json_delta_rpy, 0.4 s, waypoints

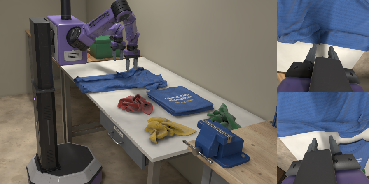R 422 -176 941, 1 0 -100, 100 -1 1, 42. L 423 57 942, 1 0 -100, -100 0 -1, 42. Base. Camera -405 -1919 1546, 42 83 -37, 90 -44 5

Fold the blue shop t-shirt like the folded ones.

{"right": {"position": {"x": -1.8, "y": 0.0, "z": 0.9}, "rotation": {"roll": 0.0, "pitch": -0.1, "yaw": 0.0}}, "left": {"position": {"x": -1.8, "y": -0.3, "z": 0.4}, "rotation": {"roll": 0.0, "pitch": -0.1, "yaw": 0.0}}, "base": {"forward": 63.7, "left": -0.6, "turn_left": -1.0}}
